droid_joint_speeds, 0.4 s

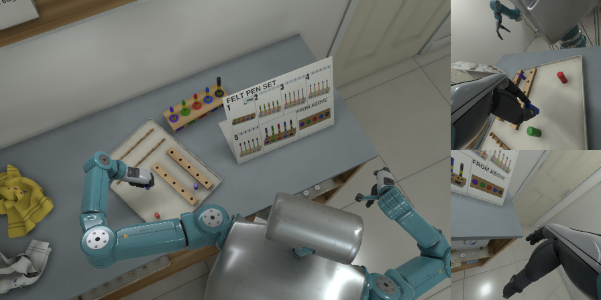R joints 67 43 -39 140 49 -114 64, 463 -193 137, 0 0 -100, 100 0 0, 96, tips 15 -12 123, 21 106 124, 4 106 125. L joints 91 132 -96 102 136 -79 -103, 185 539 64, 2 -4 -100, -46 88 -4, 2, tips 16 -35 124, 16 -60 125, 7 -43 68. Torso joints 179. Base. Camera -74 121 1384, 35 15 -93, 40 -92 0

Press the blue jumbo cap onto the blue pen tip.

[0.00, 0.00, 0.00, 0.00, 0.00, 0.00, 0.00, 0.00, 0.000, 0.000, 0.000, 0.000, 0.000, 0.000, 0.000, 0.000, 0.000, -0.12, -0.42, 0.52, -0.04, 0.06, 0.05, 0.62, 1.00, 0.000, 0.000, 0.000, 0.000, 0.000, 0.000, 0.000, 0.000, -0.008, 0.000, 0.000, 0.000, 0.000]
